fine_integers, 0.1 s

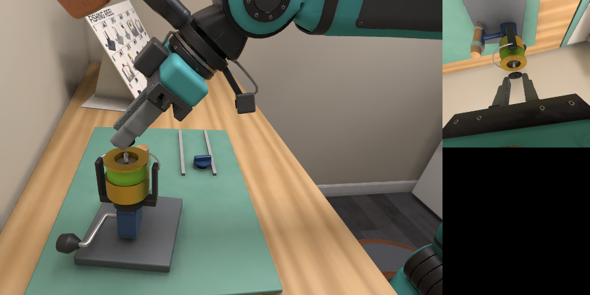R 799 -253 219, 60 -21 -77, 33 94 -1, 26. Base. Camera 881 82 408, -49 -70 -52, -85 51 11
79948,-25326,21886,4108,24272,-1552,2564,0,0,0

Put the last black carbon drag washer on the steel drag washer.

79953,-25257,21466,4037,24333,-1409,2369,-2,-3,2
